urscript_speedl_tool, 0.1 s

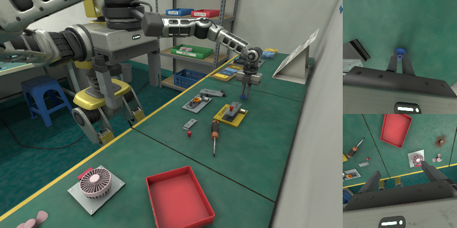R -79 171 343, 0 100 0, -61 0 -79, 110. L 382 459 851, 1 100 0, 80 -1 -60, 14. Base. Camera 485, -1 56 83, 100 1 0

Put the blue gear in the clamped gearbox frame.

speedl(in_tool([0.000, 0.000, 0.000, 0.00, 0.00, 0.00]), a=5) # right
rq_move(0) # right
speedl(in_tool([-0.057, -0.049, -0.145, 0.00, 0.00, 0.00]), a=5) # left
rq_move(254) # left
set_base([0.000, 0.000, 0.00])
